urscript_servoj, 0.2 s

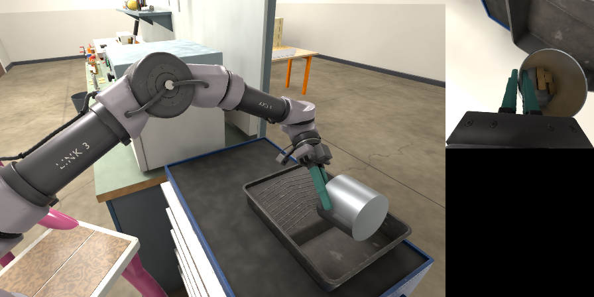R joints -64 61 -20 59 -75 112 51, 752 325 149, 39 -80 -45, 63 59 -50, 8. Camera 660 -110 540, -28 80 -53, 95 31 -3
servoj([-1.1175, 1.0697, -0.3575, 1.0367, -1.3003, 1.9601, 0.8986])
rq_move(231)

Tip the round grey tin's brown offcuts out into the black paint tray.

servoj([-1.1650, 1.1342, -0.4250, 1.0239, -1.3745, 2.0051, 0.9269])
rq_move(254)
